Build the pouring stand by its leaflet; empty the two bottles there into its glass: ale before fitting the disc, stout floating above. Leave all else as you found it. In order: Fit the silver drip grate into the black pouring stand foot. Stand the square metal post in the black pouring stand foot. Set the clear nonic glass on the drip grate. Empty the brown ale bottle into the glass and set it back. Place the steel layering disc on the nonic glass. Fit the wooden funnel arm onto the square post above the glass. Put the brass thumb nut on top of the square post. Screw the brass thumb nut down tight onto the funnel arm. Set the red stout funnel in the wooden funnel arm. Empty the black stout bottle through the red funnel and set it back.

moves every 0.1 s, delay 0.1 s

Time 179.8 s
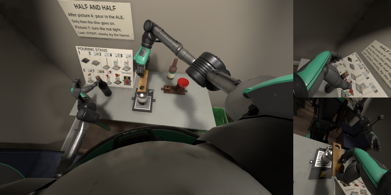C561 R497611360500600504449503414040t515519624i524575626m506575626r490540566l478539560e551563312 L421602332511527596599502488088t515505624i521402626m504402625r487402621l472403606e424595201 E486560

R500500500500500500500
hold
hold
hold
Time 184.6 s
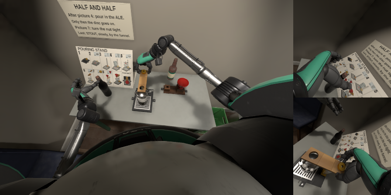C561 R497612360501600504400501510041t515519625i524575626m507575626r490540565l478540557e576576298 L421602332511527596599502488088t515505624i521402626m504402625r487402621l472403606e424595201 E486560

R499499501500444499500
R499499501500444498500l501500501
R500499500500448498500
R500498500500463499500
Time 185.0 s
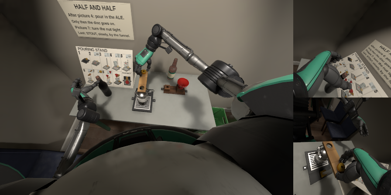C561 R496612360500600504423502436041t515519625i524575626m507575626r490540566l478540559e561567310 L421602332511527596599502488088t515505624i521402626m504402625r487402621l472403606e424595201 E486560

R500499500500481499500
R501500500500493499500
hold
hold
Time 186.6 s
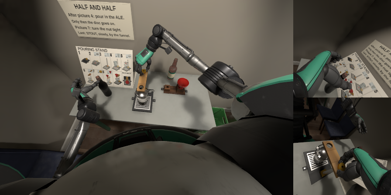C561 R497612360501600504409502458020t515529624i524562625m506566625r490540563l479540557e566570306 L421602332511527596599502488088t515505624i521402626m504402625r487402621l472403606e424595201 E486560

R499499500500556503500l501501498
R499499500501555502500t502515496i498494498m499491497r500500497l500501498
R499499500501555502500t502512497i499495499m499493497l500500498
R499499500501556502500t501509498i499497499m500494498r500501497l500500498
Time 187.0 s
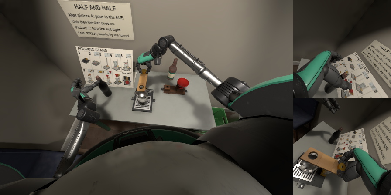C561 R497612361501600503406500533020t515528624i524562625m506566626r490540560l479541554e578577295 L421602332511527596599502488088t515505624i521402626m504402625r487402621l472403606e424595201 E486560

R499499500500556502500t501508498m500495498l500501498
R499499500500556502500t501507498i499497499r500501498
R499499501500556501500t501506498i500498499m500496498r500501499
R499499501501556501500m500495498r499502499
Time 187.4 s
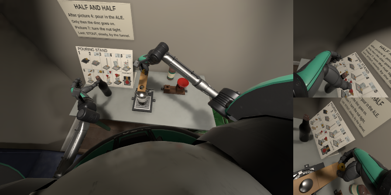C561 R497612361500600502456498590021t515528624i524562625m506566625r490541557l478542552e574585289 L421602332511527596599502488088t515505624i521402626m504402625r487402621l472403606e424595201 E486560

R499499501500556501500t502510498i499497499m500494498
R499498500500557501500t502515496i499494498m499492497
R499498500500553500500t502518495i499493498m499490496
R499498499500534499500t502516495
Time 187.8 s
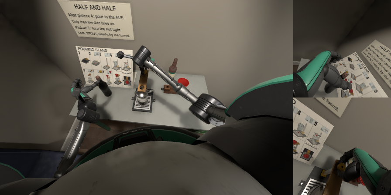C561 R497612361498600503532498595021t515528624i524562625m506566625r490543557l478542552e555590287 L421602332511527596599502488088t515505624i521402626m504402625r487402621l472403606e424595201 E486560

R499498499500514499500t502516496
Rt502515496m500491497r500500499l500500499
Rt502514496
Rt502513497i499495499
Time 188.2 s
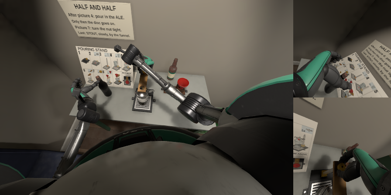C561 R496612361499600503559498581020t515529624i524562625m506566625r490543556l478542551e546589288 L421602332511527596599502488088t515505624i521402626m504402625r487402621l472403606e424595201 E486560

Rt501512497m500492497
R499498500t501511497i499496499m500493497
R499497500t501510498m500494498
Rt501508498i499497499
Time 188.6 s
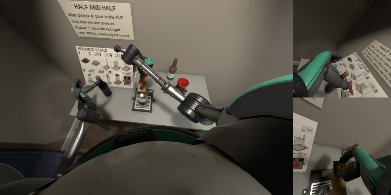C561 R496612361500600503559498581021t515528624i524562625m507566625r490543556l478542551e546589288 L421602332511527596599502488088t515505624i521402626m504402625r487402621l472403606e424595201 E486560

Rm500495498
Rt501507498i499498499
Rr500500501l501500501
R500499500500498500500t500503499i500499500m500498499
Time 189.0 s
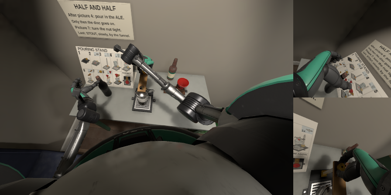C561 R496612361500600503559498581022t515528624i524562625m507566626r490543556l478542551e546589288 L421602332511527596599502488088t515505624i521402626m504402625r487402621l472403606e424595201 E486560

R500499499500495500500t500501500i501500500m499500500r500500499l500500499
R500499499500482499500t500499500i500501500m500501500r500500499l500500499
R500499499500463499500t500499500i500502500m500502500e538502499
R501499498500450499500t500498500i500503500m500502500
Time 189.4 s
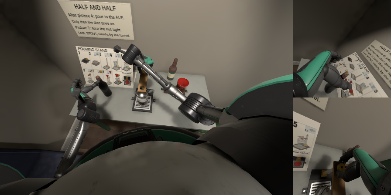C561 R496612361500600503550497587024t515526624i524563625m506567626r490542556l478542550e549590288 L421602332511527596599502488088t515505624i521402626m504402625r487402621l472403606e424595201 E486560

R502499497500445499500t500497500i500503500m500503500
R501500497500444499500t500493500i500509500m500507500r500499502l501498502
R500500497500444499500m500506500r500498506l501498505
R500500498500444499500t500497500i500506500r500499505l500499504
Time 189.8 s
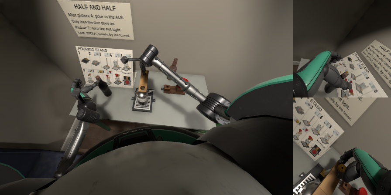C561 R496611360501600503479497598032t515523624i524568625m507571626r490542556l478541551e568588287 L421602332511527596599502488088t515505624i521402626m504402625r487402621l472403606e424595201 E486560

R501500499500444499500l500499502
R501500500500444499500r500500502l501499504
R501500501500444499500r500500502l501499504
R501499502500445499500r500500502
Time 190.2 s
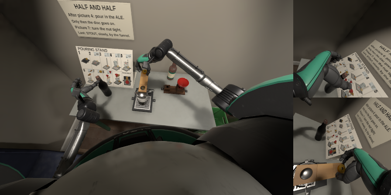C561 R496612359502600503416499555040t515519624i524574625m506575626r490541561l478539556e579580293 L421602332511527596599502488088t515505624i521402626m504402625r487402621l472403606e424595201 E486560

R500499501499444499500r500500502
R499499501499444499500r500500502l500500501
R499499501499444499500r500500502
R500500501499444499500
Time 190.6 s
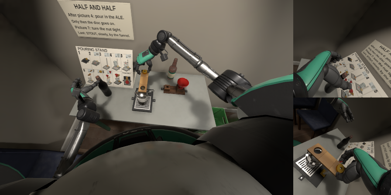C561 R496611360501600504401502490040t515519624i524574625m506575626r490541564l479539559e572572303 L421602332511527596599502488088t515505624i521402626m504402625r487402621l472403606e424595201 E486560

R500499500500444499500
R500499500500455499500
R500499500500473498500
R500500500500488498500
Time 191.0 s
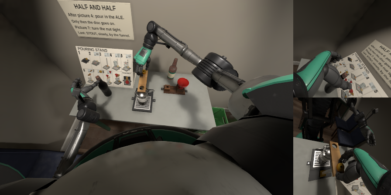C561 R496611360499600504441502420040t515519624i524574625m506575626r490541565l478539559e555562313 L421602331511527596599502488088t515505624i521402626m504402625r487402621l472403606e424595201 E486560

hold
hold
hold
hold
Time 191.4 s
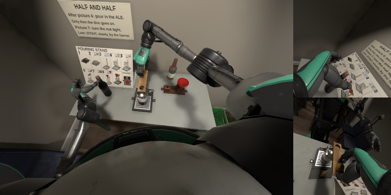C561 R496611360500600504450503414040t515519624i524574625m506575626r490541565l478539559e551560314 L421602332511527596599502488088t515505624i521402626m504402625r487402621l472403606e424595201 E486560

hold
hold
R501501500
hold
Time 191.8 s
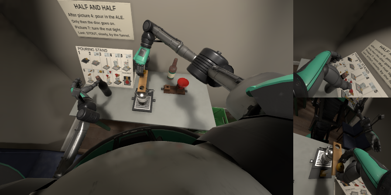C561 R496611360500600504449503414040t515519624i524574625m506575626r490541565l478539559e551560314 L421602332511527596599502488088t515505624i521402626m504402625r487402621l472403606e424595201 E486560

hold
hold
R500500500t500503500i500497500m500496500
R501501500t500508500i500492500m500494500
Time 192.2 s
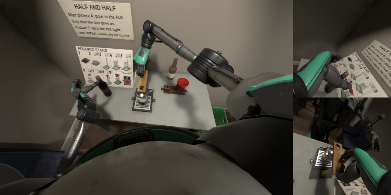C561 R496612360500600504449503414040t515519624i524574625m506575626r490541565l478539559e551560314 L421602332511527596599502488088t515505624i521402626m504402625r487402621l472403606e424595201 E486560

R501501500500501500500t500510500i500495500m500494500
R501500500500503500500t500504500i500495500m500494500
R500500500500508501500t500504500i500496500m500495500
R500500500500515501500t500507498i499496499m500496498
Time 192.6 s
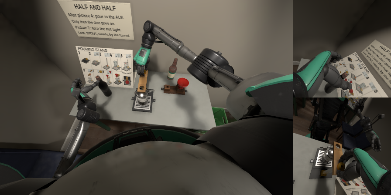C561 R497612360500600504448503415025t515527624i524567625m506568626r490541565l478539559e552561314 L421602332511527596599502488088t515505624i521402626m504402625r487402621l472403606e424595201 E486560

R500500500500530501500t502519494i499492498m499492496r500500497l501501498
R500500500500545501500t503525491i498490497m499489495
R501500500500554502500t503521493i499491497r500500497l501500497
R501500500500556503500t503521493i499490497m500487496r500500497l501500498
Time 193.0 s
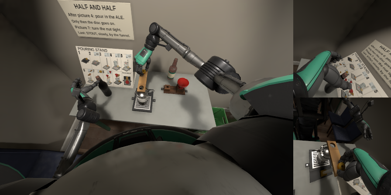C561 R497612360501600504419503441021t515530624i524564625m506567625r490541563l479540558e562567309 L421602332511527596599502488088t515505624i521402626m504402625r487402621l472403606e424595201 E486560

R500499501500556502500t503520494m500488496l500500498
R499499501500555502500t502519494i498492498m500489496r500500497l500500498
R498500500501555502500t502517495i498493498m499490496l500500498
R499500499501556502500t502515496i499494499m499492497r500501497l500501498
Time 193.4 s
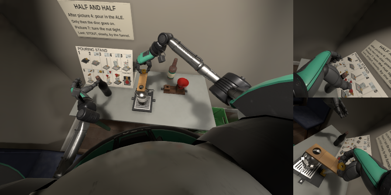C561 R497612361501600503401501515020t515530624i524564625m507566625r490541560l479539555e577575299 L421602332511527596599502488088t515505624i521402626m504402625r487402621l472403606e424595201 E486560

R499499499500556502500t502513496i499495498l500501498
R499499500500556502500t502512497m500493498r500501498l500501498
R499499501501556502500t502511497i499496499
R499499501501556501500i500495499r499501499l500501499
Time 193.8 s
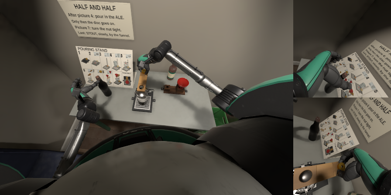C561 R496612361500600502432498574021t515529624i523564625m506566625r490541558l478540553e578582291 L421602332511527596599502488088t515505624i521402626m504402625r487402621l472403606e424595201 E486560

R499499501500556501500t502512497l500501499
R499499500500556501500r500501499
R499499500500556501500t501511497e446505503
R499499500500552500500
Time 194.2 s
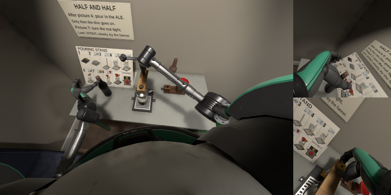C561 R496612361499600503513497599021t515529624i524564625m506567626r490542556l478542551e562589288 L421602332511527596599502488088t515505624i521402626m504402625r487402621l472403606e424595201 E486560

R499499500500534499500
R499499499499515499500t502510498i499496499
Rt502508498i499497499m500494498
Rt501506498i499498499m500495498
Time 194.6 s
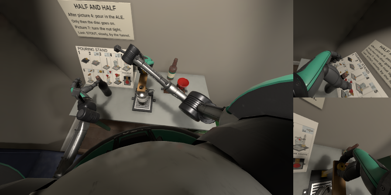C561 R496612361499600503559498581021t515529624i524564625m506567626r490543556l478542551e548588289 L421602331511527596599502488088t515505624i521402626m504402625r487402621l472403606e424595201 E486560

hold
Rt501507498
Rt501510498i500496500m500494498
R500499499500498500500t501505499i500498500m500497499
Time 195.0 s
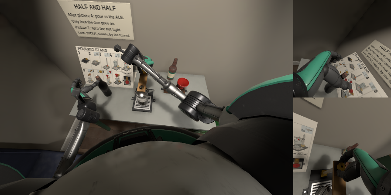C561 R496612361500600503559498580022t515528624i523564625m506567626r490543556l478542551e547588289 L421602332511527596599502488088t515505624i521402626m504402625r487402621l472403606e424595201 E486560

R500499499500494500500t500499500i500500499m499500500
R501499499500482499500i500501500m500501500
R501499499500463499500t500499500i500502500m500502500
R501499498500450499500t500498500i500503500m500503500e551498498
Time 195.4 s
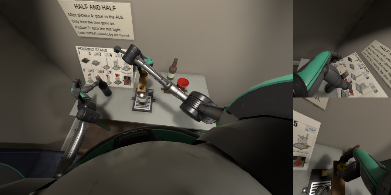C561 R496612361500600503550498587024t515527624i524565625m506567626r490543556l478542551e550589289 L421602332511527596599502488088t515505624i521402626m504402625r487402621l472403606e424595201 E486560

R501500498501445499500t500497500i500503500m500503500
R500500498501444499500t499493500i500507500m500506500r500500503l500499503
R500500497500444499500r500499504
R500499498500444499500t500496500r500498507l501498506
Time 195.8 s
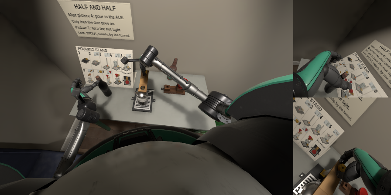C561 R496612360501600503479497598032t515523624i524569625m506572626r490543557l478541552e569587289 L421602332511527596599502488088t515505624i521402626m504402625r487402621l472403606e424595201 E486560

R501500499500444499500i500502500l500499503
R501500500500444499500r500501503l500500503
R501500501500445499500r500500502l500500502
R501499502499445499500m500500499r500500502
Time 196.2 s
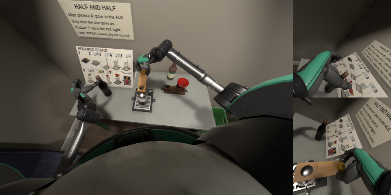C561 R496612359501600504416499555040t515520624i524574625m506575626r490541563l478540557e581578293 L421602332511527596599502488088t515505624i521402626m504402625r487402621l472403606e424595201 E486560

R500499502499444499500
R500499501499443499500r500499501l501500501
R499500500500444499500r500499501
R500500500500444499500
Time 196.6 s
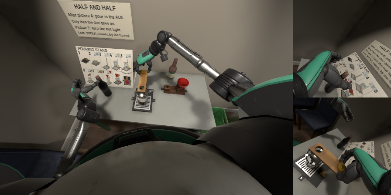C561 R497612360501600504402502480040t515519624i524574625m506575625r490541565l478540559e573571304 L421602332511527596599502488088t515505624i521402626m504402625r487402621l472403606e424595201 E486560

R500499501500444498500
R500498501500455498500
R500499501500473498500
R501500500500488499500
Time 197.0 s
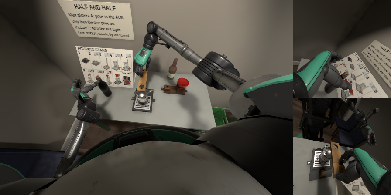C561 R496612360499600504441503420040t515519624i524574625m506575625r490540566l479540559e555562313 L421602332511527596599502488088t515505624i521402626m504402625r487402621l472403606e424595201 E486560

hold
hold
hold
R499500500
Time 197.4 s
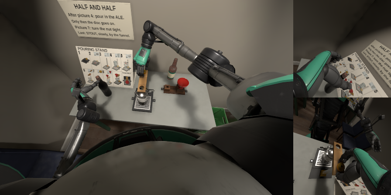C561 R497612360499600504450503414040t515519624i524574625m506575625r490540566l479540559e552560314 L421602332511527596599502488088t515505624i521402626m504402625r487402621l472403606e424595201 E486560

hold
Rt500503500i500498500m500498500
R500500500t500508500i500493500m500493500
R500501500t500501500i500498500m500498500
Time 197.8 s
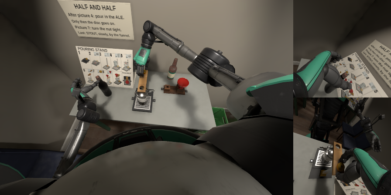C561 R497612360500600504449503414039t515520624i524574625m506574625r490540566l479540559e552560314 L421602332511527596599502488088t515505624i521402626m504402625r487402621l472403606e424595201 E486560

R499501500500501500500t500506499i499499500m500499500r500500499
R499501499500503500500r500500498l500500499
R499500499500508500500l500500498
R501500499500515501500t501506499i500497500m500497500r500501498
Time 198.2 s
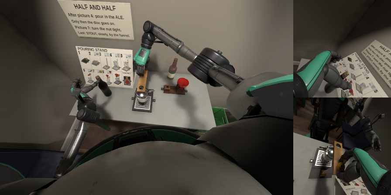C561 R496612360500600504448503415031t515525624i523570625m506571625r490540565l479540559e552560314 L421602332511527596599502488088t515505624i521402626m504402625r487402621l472403606e424595201 E486560

R501500500500530501500t501506499i500496499m500496499
R501500500500545502500t501508498i500496499m500496499r500501498l500500499
R501500500500554502500t501508498i500496499m500496499
R501500500500556502500t502509498l500500499
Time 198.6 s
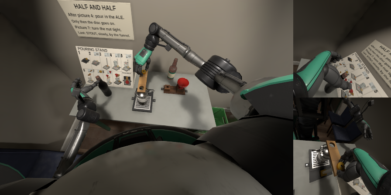C561 R496612360501600504419503441024t514529623i523567624m506567624r490541563l479540557e562566309 L421602331511527596599502488088t515505624i521402626m504402625r487402621l472403606e424595201 E486560

R500499500500556502500t503510498i500495499m500497499r499500499l500500499
R500499500500556503500t504511498i499494499m500496499
R499499500500556503500t504512497i499492499m500495499r500500499l500500499
R499499500500555502500t504513496i499491498m500494498
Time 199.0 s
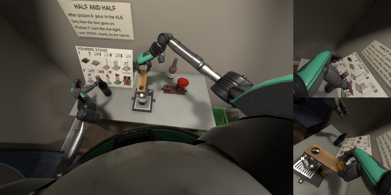C561 R497612361501600503401501515021t514531623i524568625m506566624r490541561l478540556e578574299 L421602332511527596599502488088t515505624i521402626m504402625r487402621l472403606e424595201 E486560

R499499500501555502500t504514496i499490498m500493498r500500499l501501499
R499499501501556502500t504516495i498489497
R499499501501557502500t504517495i498489497m499493498r500501498l500500499
R499499501500557501500t504519494i498488497m499492497l500500499
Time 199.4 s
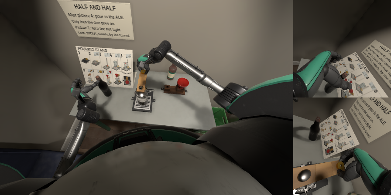C561 R496612361500600503439498579020t514531623i524567625m507565624r490541560l479541555e579580292 L421602332511527596599502488088t515505624i521402626m504402625r487402621l472403606e424595201 E486560

R499499501500556501500t504520494i498487497r500501498l500500498
R499499501500556501500t504521493i498486496m500491497
R499499501500556501500t505522492r500501498l500501498
R499499500500553500500t504520493i498487496m500492497e448500505
